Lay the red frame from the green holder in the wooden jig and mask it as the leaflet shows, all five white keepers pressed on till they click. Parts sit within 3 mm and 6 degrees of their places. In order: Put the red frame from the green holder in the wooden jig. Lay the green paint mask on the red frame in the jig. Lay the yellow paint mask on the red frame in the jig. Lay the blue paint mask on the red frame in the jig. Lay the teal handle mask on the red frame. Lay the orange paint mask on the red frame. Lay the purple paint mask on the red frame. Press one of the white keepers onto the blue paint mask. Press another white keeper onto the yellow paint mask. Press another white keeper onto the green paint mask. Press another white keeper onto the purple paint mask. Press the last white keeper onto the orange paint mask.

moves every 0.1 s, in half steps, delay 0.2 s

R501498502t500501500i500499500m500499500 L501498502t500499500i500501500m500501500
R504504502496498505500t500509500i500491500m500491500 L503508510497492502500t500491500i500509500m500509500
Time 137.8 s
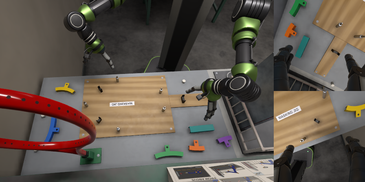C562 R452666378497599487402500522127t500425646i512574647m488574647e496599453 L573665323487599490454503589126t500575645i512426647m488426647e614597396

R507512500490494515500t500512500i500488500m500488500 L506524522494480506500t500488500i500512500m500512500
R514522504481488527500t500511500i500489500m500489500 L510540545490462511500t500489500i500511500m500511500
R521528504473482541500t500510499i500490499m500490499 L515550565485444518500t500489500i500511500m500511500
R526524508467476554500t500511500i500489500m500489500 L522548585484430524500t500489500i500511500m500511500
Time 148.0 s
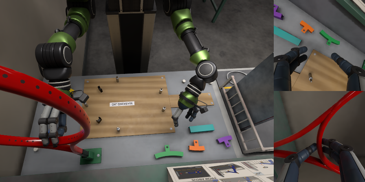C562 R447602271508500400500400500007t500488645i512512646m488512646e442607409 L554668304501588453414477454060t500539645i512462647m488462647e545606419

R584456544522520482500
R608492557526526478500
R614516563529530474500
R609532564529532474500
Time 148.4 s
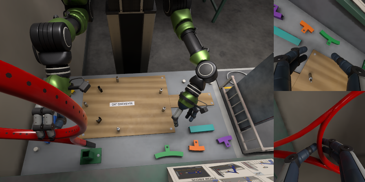C562 R455591275501508400493401492007t500488645i512512646m488512646e438608404 L554668303501588453414477454060t500539645i512462647m488462647e545606419

R603540560530532473500
R595548560531530475500
R590552559531530475500
R581558559531530475500
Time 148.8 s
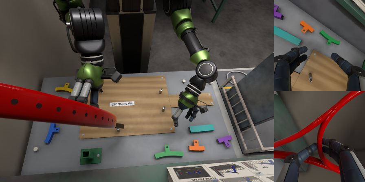C562 R471596284487524404477405479007t500488645i512512646m488512646e435609396 L554668304501588453414477454060t500539645i512462647m488462647e545606419

R576562558530530473500
R569564559532530472500
R565566559532530472500
R559566558533530474500
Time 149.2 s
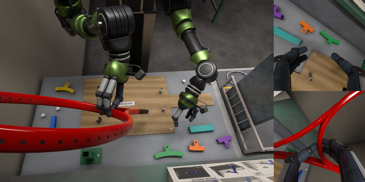C562 R484606293476542413459414469007t500488645i512512646m488512646e438610390 L554668303501588453414477454060t500539645i512462647m488462647e545606419

R557568557531530475500t500522488m500481491
R552570557531530475500
R548572558530530473500
R545572557532530472500
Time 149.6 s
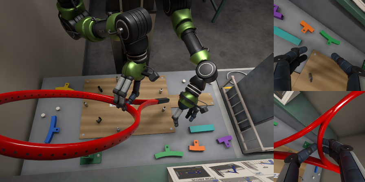C562 R494617302470560426442427464007t500488644i512512646m488512646e442610386 L554668304501588453414477454060t500539645i512462647m488462647e545606419

R543572558532530472500
R543574558533530474500
R542576559531532475500
R543578561530532473500
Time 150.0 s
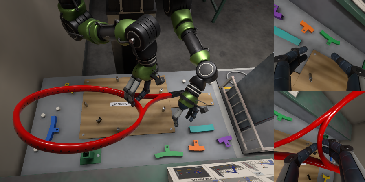C562 R501629311469576443426443464007t500488644i512512646m488512646e442610386 L554668304501588453414477454060t500539645i512462647m488462647e545606419

R543580561530530473500
R544582563532530472500
R544584563532530472500
R545588564532530472500
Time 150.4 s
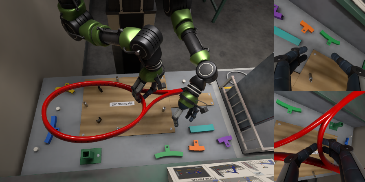C562 R508642321472589463413460470007t500489644i512513646m488512646e442610386 L554668304501588453414476454060t500539645i512462647m488462647e545606419

R545592564530530473500
R546600566530530473500
R546606566529530474500
R540608560525526479500t500521490i500479490m500480491
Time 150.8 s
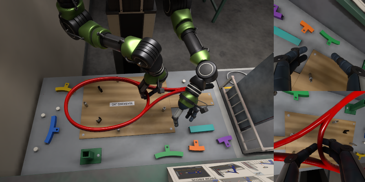C562 R516657331482597483405478480007t500489644i512513646m488512646e440610388 L554668304501588453414476454060t500539645i512462647m488462647e545606419

R534604550519520482500
R522586533512512488500
R511566519
R505540509
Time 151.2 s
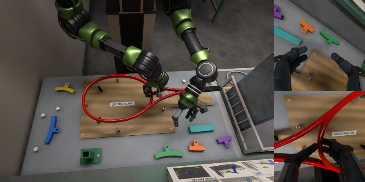C562 R522674340491600498401491491007t500489644i512513647m488513647e439610388 L554668304501588453414476454060t500539645i512462647m488462647e545606419

hold
R499506503
hold
hold
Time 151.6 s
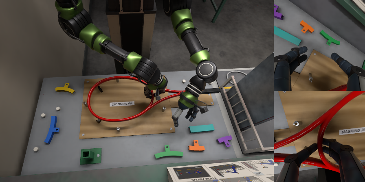C562 R523681342493600500401493493007t500489644i512513647m488513647e439610388 L554668304501588453414476454060t500539645i512462647m488462647e545606419

hold
R499514503498500504500
R501530502498498508500
R502544503497498511500
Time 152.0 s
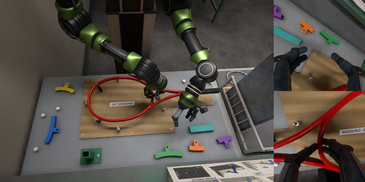C562 R523681342493600500401493492007t500489644i512513647m488513647e439610388 L554668304501588453414476454060t500539645i512462647m488462647e545606419

R501548502495498512500
R499548503496498509500
R499542503
R499536503
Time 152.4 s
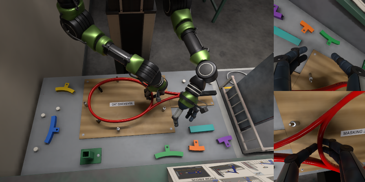C562 R523688342488599498401488492007t500489644i512513647m488513647e442610386 L554668304501588453414476454060t500539645i512462647m488462647e545606419

R499530503
R499528503
R498524501
R500516500t500520490i500479489m500479489
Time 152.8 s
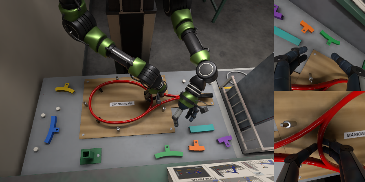C562 R523694342486599497401486491007t500489644i512513647m488513647e444610385 L554668304501588453414476454060t500539645i512462647m488462647e545606419

hold
hold
hold
hold
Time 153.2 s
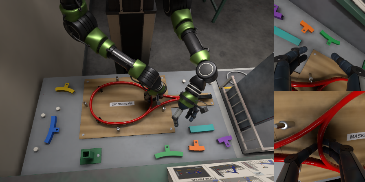C562 R524697342487599497401486491007t500489644i512513646m488512646e445610384 L554668304501588453414476454060t500539645i512462647m488462647e545606419

R498502501t500510496i500489496m500489496 L499504494499510491500t500495500i500505500m500505500
Rt500501500i500500501m500499500 L496512486498520480500
Rt500499500i500501500m500501500 L494520474499536466500t500497500i500502500m500502500
Rt500497500i500502500m500502500 L491526466498550457500t500490499i500508499m500508499
Rt500496500i500503499m500503499 L491530461498562450500t500497500i500502500m500502500
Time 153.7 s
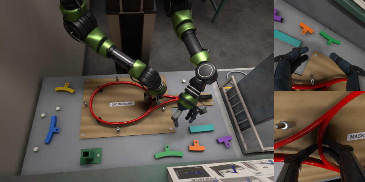C562 R524697342487599497401486491010t500487645i512514647m488514647e445610384 L554669302504588453409484462052t500535645i512465647m488465647e546607417

R498498501t500492500i500508499m500508499 L493530460499570447500t500493499i500506499m500506499
R498476501t500489501i500509500m500509500 L494530462500576449500t500504501i500498501m500498501
R495454499t500492501i500507500 L494528462499578452500
R473434481499502494500 L493528465501580455500
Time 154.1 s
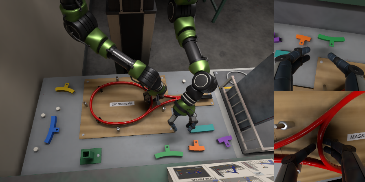C562 R524696342486599497401486491024t500479645i512520646m488520646e444610384 L553674295511585449401511497042t500529645i512470646m488470646e550609408

R448424459497502488500 L493528465504582459500i500499500m500499500
R419428436493504481500 L493528465506584462500
R402436420488506475500 L495526464508586465500
R391446413480510470500 L495526464510586469500
